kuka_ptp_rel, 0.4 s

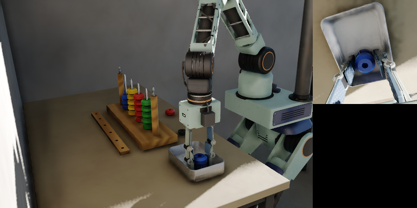R joints -11 37 29 95 -21 54 -41, 474 279 28, 0 0 -100, -100 2 0, 46. Torso joints 243. Base. Camera 892 929 484, -39 -86 -34, -90 43 -5

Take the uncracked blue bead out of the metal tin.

PTP_REL {A1 0.06, A2 -0.28, A3 0.11, A4 -0.05, A5 0.15, A6 0.30, A7 -0.07}
GRIP(52.4)
